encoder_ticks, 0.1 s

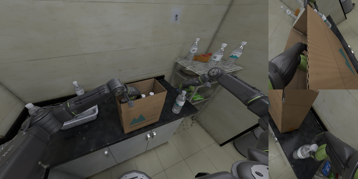R joints 56 73 -52 74 105 -67 -46, 500 -476 989, -1 0 -100, 78 62 -1, 21, tips 14 30 123, 23 64 124, 5 68 125, -10 41 57, -22 41 51. L joints 72 13 -74 92 56 -62 8, 501 -102 996, 19 1 -98, -40 91 -7, 47, tips 15 -16 124, 24 -77 125, 6 -78 126, -10 -40 66, -22 -39 59. Torso joints 466. Base. Head -12 41. Camera 106 -20 1443, 74 -16 -65, -21 -98 0
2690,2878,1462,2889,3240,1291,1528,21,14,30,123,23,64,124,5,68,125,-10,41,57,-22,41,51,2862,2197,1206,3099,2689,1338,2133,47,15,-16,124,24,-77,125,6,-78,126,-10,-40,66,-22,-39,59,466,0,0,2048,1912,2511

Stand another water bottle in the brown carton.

2690,2876,1460,2886,3237,1290,1527,4,20,71,103,21,44,117,5,42,114,-11,42,56,-22,42,51,2861,2199,1206,3099,2685,1342,2132,47,15,-15,124,24,-77,125,6,-78,126,-10,-40,66,-21,-40,59,466,0,0,2048,1912,2511
